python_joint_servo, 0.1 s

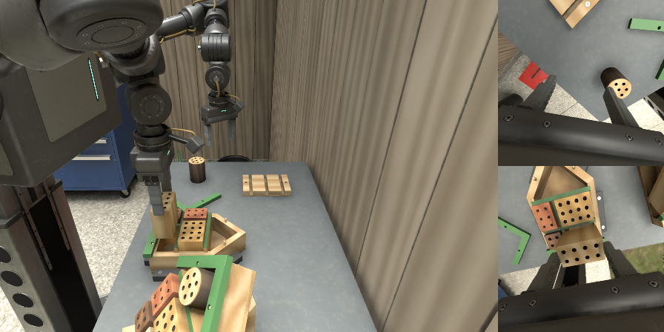R joints 115 12 -108 137 -64 8 24, 351 -105 1022, 0 0 -100, 15 -99 0, 70. L joints 112 46 -120 135 -70 2 -51, 391 300 980, 0 0 -100, -72 -70 0, 76. Torso joints 768. Base. Camera 590 -610 1392, -10 87 -48, 99 12 1
right.servo_j([2.012, 0.214, -1.889, 2.387, -1.110, 0.139, 0.417])
right.gripper.move(0.070)
left.servo_j([1.960, 0.805, -2.093, 2.356, -1.217, 0.026, -0.882])
left.gripper.move(0.076)
torso.move(0.768)
base.move(0.000, 0.000, 0.000)

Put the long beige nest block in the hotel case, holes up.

right.servo_j([1.996, 0.210, -1.898, 2.384, -1.112, 0.121, 0.416])
right.gripper.move(0.060)
left.servo_j([1.959, 0.804, -2.093, 2.354, -1.217, 0.027, -0.883])
